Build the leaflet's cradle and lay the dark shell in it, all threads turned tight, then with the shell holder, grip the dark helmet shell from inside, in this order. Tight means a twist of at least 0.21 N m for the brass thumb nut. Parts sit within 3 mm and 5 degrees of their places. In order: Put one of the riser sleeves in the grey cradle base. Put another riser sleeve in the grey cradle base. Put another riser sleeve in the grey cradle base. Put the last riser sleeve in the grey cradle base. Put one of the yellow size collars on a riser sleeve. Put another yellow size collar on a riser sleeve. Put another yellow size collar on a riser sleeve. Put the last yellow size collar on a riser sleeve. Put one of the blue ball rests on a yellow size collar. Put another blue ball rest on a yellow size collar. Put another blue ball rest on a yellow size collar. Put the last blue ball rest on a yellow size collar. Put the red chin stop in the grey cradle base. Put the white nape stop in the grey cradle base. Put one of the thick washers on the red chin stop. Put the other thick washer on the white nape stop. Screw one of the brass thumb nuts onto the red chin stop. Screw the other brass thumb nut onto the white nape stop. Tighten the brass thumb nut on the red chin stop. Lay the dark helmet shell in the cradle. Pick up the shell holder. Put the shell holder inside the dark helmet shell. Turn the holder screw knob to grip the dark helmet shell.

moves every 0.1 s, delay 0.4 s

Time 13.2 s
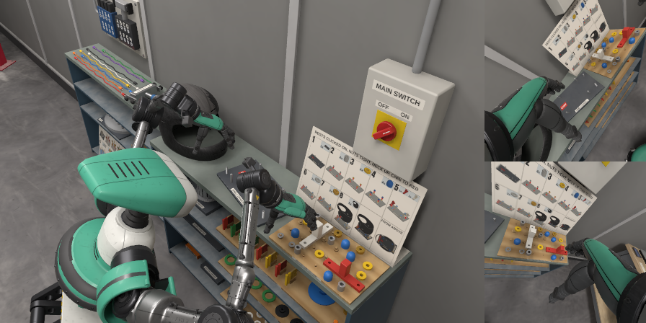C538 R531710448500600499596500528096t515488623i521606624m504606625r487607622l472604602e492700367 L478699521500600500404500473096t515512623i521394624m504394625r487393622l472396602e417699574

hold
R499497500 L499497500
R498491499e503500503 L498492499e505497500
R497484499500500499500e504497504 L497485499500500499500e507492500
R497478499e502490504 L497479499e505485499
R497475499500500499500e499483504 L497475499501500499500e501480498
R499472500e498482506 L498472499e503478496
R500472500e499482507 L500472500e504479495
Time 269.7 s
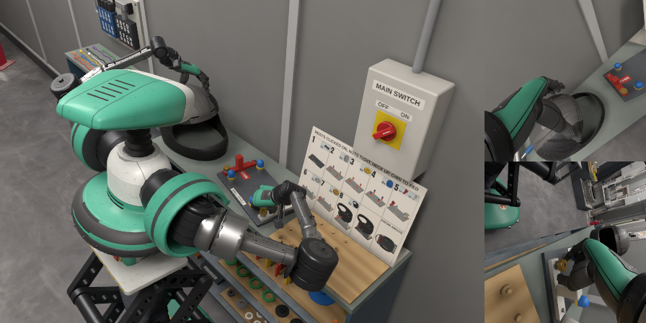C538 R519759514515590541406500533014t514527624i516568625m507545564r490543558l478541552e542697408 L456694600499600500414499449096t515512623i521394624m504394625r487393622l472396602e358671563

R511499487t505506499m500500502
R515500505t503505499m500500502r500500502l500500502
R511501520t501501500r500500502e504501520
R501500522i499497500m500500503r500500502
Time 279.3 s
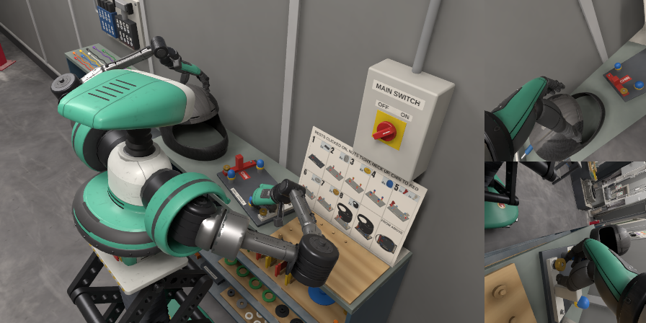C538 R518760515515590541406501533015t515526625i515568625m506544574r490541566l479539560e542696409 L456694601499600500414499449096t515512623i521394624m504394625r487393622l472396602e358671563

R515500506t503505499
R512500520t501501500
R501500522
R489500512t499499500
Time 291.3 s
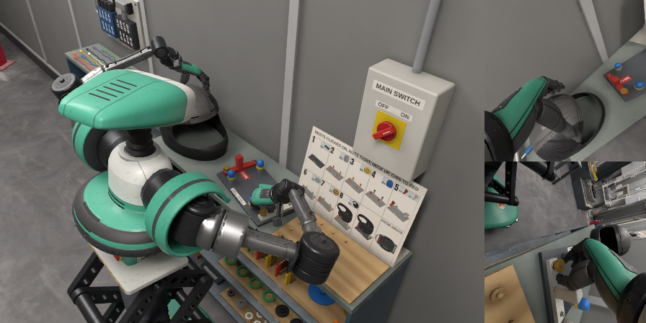C538 R517760515515590541406501533015t514526625i515568625m506544574r490541566l479539560e543695409 L456694601499600500414499449096t515512623i521394624m504394625r487393622l472396602e358671563

R515499514t501503499
R506500522t500501500
R494500518t499500500
R485500502
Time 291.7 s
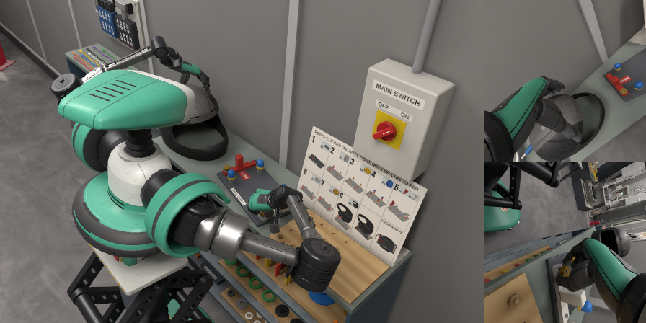C538 R518760508515590541406500533015t515525624i515569625m506544574r490541566l479539560e542694404 L456694600499600500414499449096t515512623i521394624m504394625r487393622l472396602e358671563

R485499485i500499500e499494488
R494500478
R506499482t504504500
R513500496t504506499
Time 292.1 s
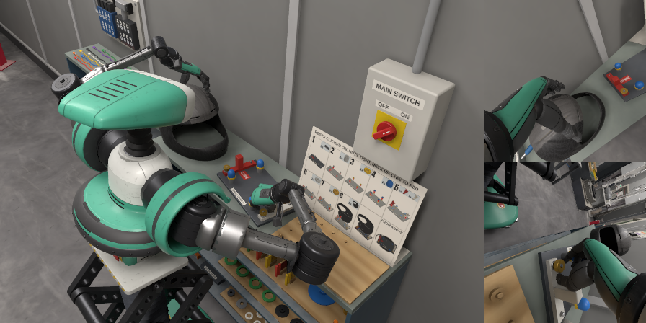C538 R517760515515590541406501533015t514525624i515568625m506544574r490541566l479539560e542695409 L456694601499600500414499449096t515512623i521394624m504394625r487393622l472396602e358671563

R515500514t502503500
R506500522t500501500
R494500517
R485500502
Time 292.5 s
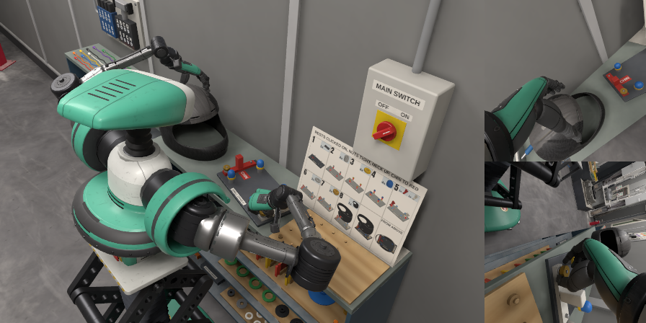C538 R518760509515590541406500533016t515525624i515569626m506544574r490541566l479539560e542693404 L456694600499600500414499449096t515512623i521394624m504394625r487393622l472396602e358671563

R485499485t500499500
R493499482
R502499493t504504499
R507499503t504507499
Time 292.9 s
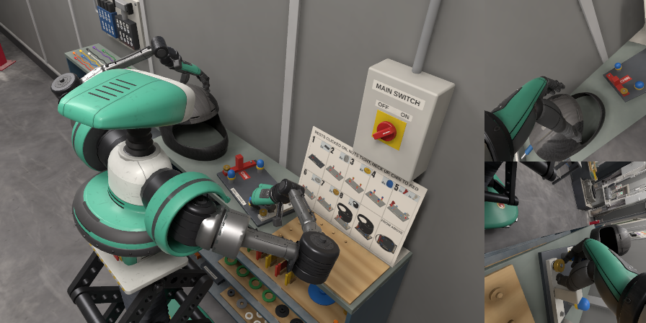C538 R517761515515590541406501533015t514526625i515568625m506544574r490541566l479539560e542695409 L456694601499600500414499449096t515512623i521394624m504394625r487393622l472396602e358671563

R505500504t503506499
Rt501504500
Rt500503500
hold
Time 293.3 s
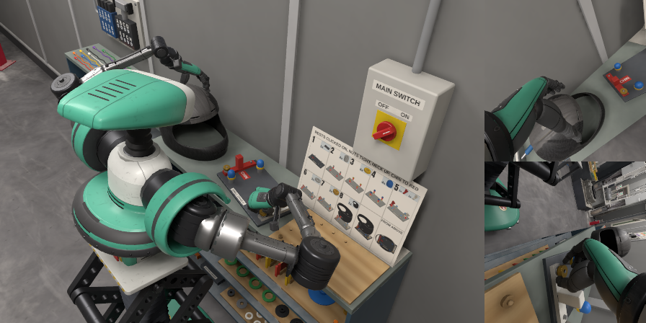C538 R517760511515590541406501533015t516525624i515568625m506544574r490541566l479539560e542694406 L456694600499600500414499449096t515512623i521394624m504394625r487393622l472396602e358671563

hold
R500500500497492500500t500500499i500502500e503497510
R501500501494485500500
R501499502492482500500t500499500
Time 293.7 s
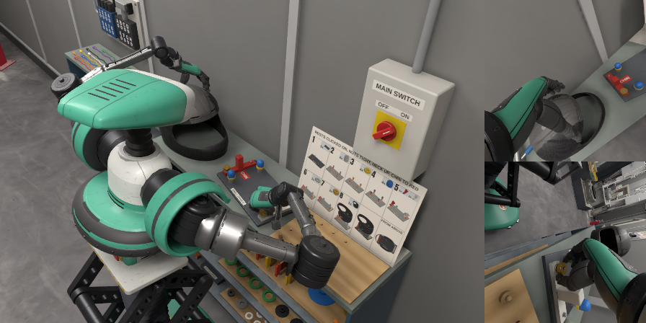C538 R518760512515590541406501533014t516526624i515568625m506544574r490541566l479539560e542695406 L456694600499600500414499449096t515512623i521394624m504394625r487393622l472396602e358671563

R501499502492483500500
R501499501492483500500
R501500501492482501500t500499500
R501500501491482501500
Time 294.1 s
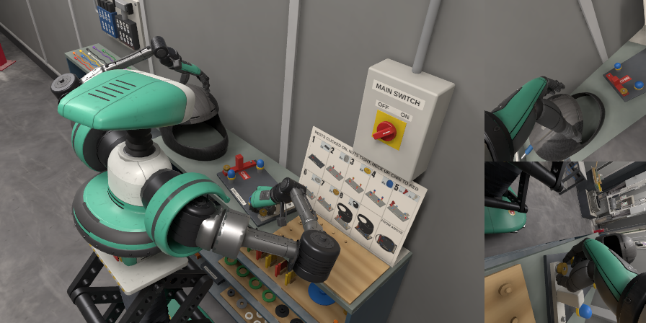C538 R518761512508593537401502517016t516525624i515570625m506544574r490541566l479539560e543694413 L456694600499600500414499449096t515512623i521394624m504394625r487393622l472396602e358671563

R501500501491482500500
R500500501492483499500
R500500501493484500500
R500500501495490500500e497496520
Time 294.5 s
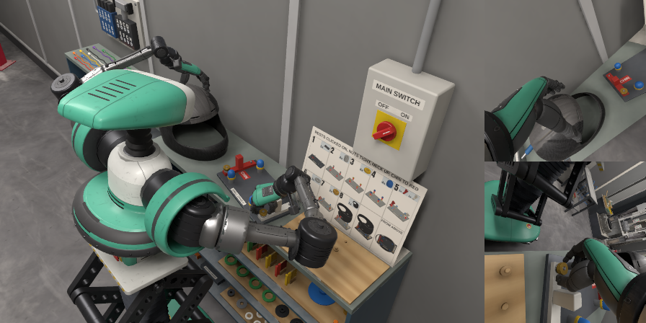C538 R518761512499596527400502491017t516524624i515570625m506544574r490541566l479539560e543695424 L456694600499600500414499449096t515512623i521394624m504394625r487393622l472396602e358671563

R500500501498496500500
hold
hold
hold
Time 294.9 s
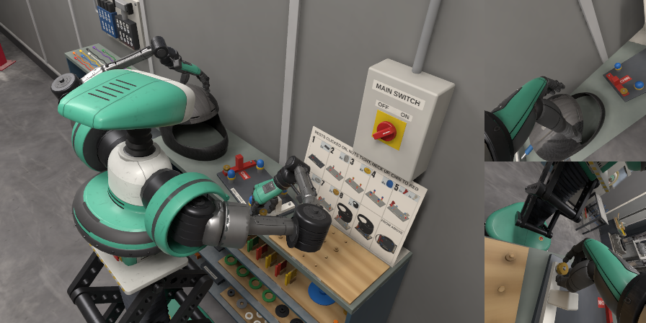C538 R518761512494598517405500470017t515524624i515570625m506544574r490541566l479539560e542694434 L456694600499600500414499449096t515512623i521394624m504394625r487393622l472396602e358671563

hold
Rt500505500i500495500
hold
Ri500495500
Rt499499500i500494500
Rt500507498i501492498l500500499
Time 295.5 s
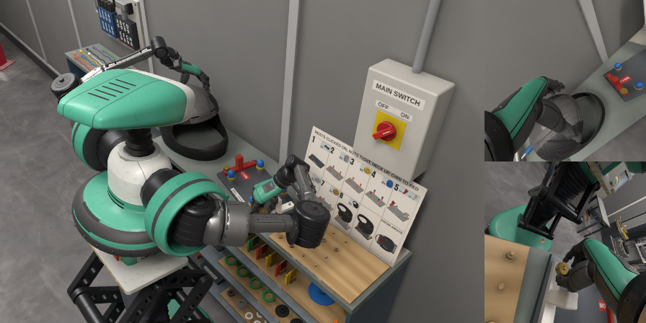C538 R518761512494598517405500469016t516525624i515569625m506544574r490541566l479539560e542694435 L456694600499600500414499449096t515512623i521394624m504394625r487393622l472396602e358671563

R500500500499502499500t502522493i504479492m500500497r500500497l500500498
R500500500499508499500t504535486i506469485l501500497
R500500499500514500500t504537484i506466483m500500497r500500497
R500499498500517500500t505537484m500500497r500500497l501501497
R500499498500518500500m500500497r500500497
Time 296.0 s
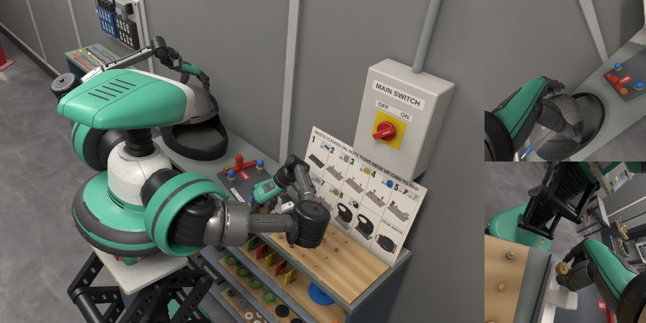C538 R518761512494598517405500469012t515527624i515564626m506544574r490541566l479539559e542694435 L456694600499600500414499449096t515512623i521394624m504394625r487393622l472396602e358671563

R500499499500519500500t508536484m500500497r500500497l500500498
R500499499501519500500t510535484m500500497r500500497l500500498
R500499498501519500500e503496482
R500499498500519500500t511535484m500500497r500501497l500501498
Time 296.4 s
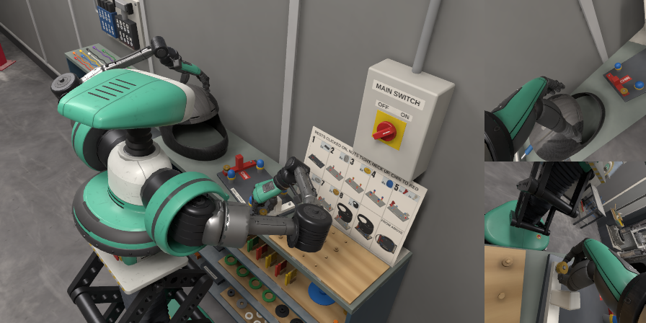C538 R518761512498599517401500488008t512529624i516562625m506544570r490541562l479540556e543694429 L456694600499600500414499449096t515512623i521394624m504394625r487393622l472396602e358671563

R500499498500519500500
R499499498500518500500t511535484m500500497l500501498
R499499497500511500500
Rt511535484m500501498r499501499l500501499
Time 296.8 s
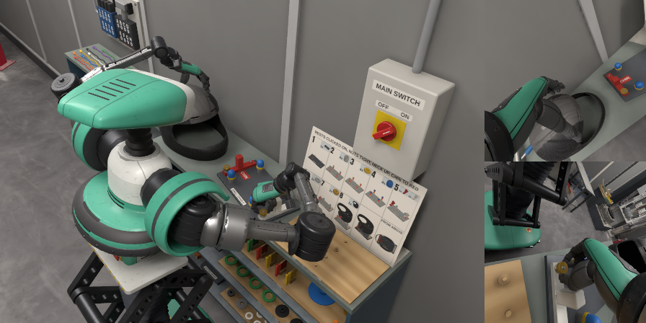C538 R518761512503598517401500515007t511530623i517562625m506544567r490540559l479540553e544693423 L456694600499600500414499449096t515512623i521394624m504394625r487393622l472396602e358671563

hold
hold
R499499497500506500500
R499499498500512500500t512535484r500501499
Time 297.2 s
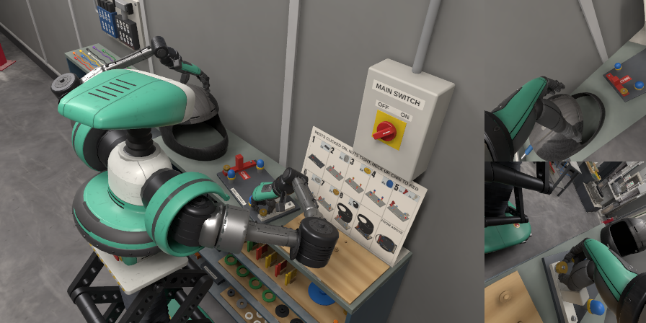C538 R518761512506598516406500534007t512530623i516562625m507544563r490541557l478541551e544693419 L456694600499600500414499449096t515512623i521394624m504394625r487393622l472396602e358671563

R498499497500515500500
R498499497500514501500
R498499497499509501500
hold
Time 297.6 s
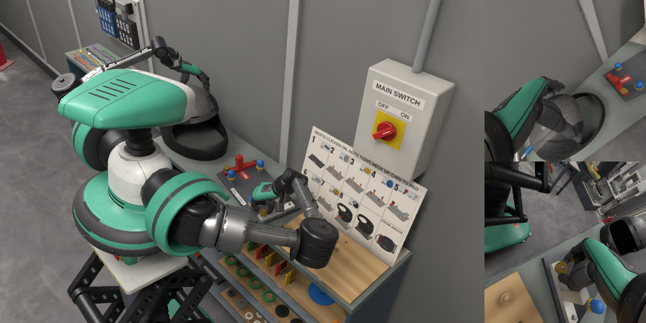C538 R518761513507598516408500539008t512530624i516562625m507545563r490542556l478542551e544693417 L456694601499600500414499449096t515512623i521394624m504394625r487393622l472396602e358671563

hold
R497499497500500500500
hold
R497500497500501500500t511536483i506469484
